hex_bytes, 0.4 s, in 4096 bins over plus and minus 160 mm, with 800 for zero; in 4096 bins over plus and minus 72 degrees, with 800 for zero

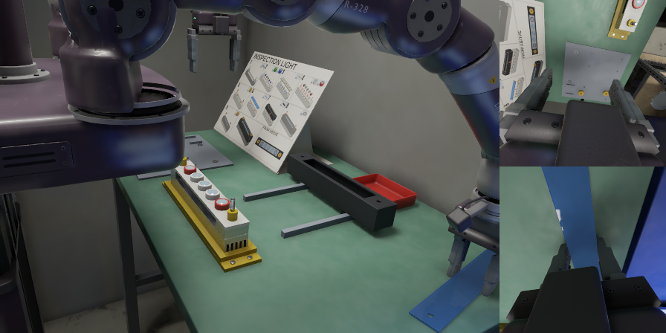R 389 399 513, 0 100 0, 63 0 -78, 45. L -79 141 940, 0 100 0, -88 0 -47, 94. Base. Camera 405, 2 39 92, 100 -5 0

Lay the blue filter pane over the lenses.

8018026278008007F1A0E8017FB802800800800000800800800
